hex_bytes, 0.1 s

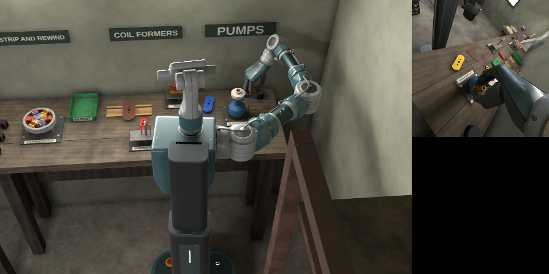R 218 1408 1600, 0 100 -1, -87 0 -49, 16, tips 15 31 124, 26 62 125, 6 63 125, -10 40 63, -21 39 57. Base. Camera 1545, 1 73 69, 100 -1 0

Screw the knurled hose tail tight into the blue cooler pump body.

8068037FC7F7810992FBC8008008008008008008008008008017FF7ED7F87F37F5800800800
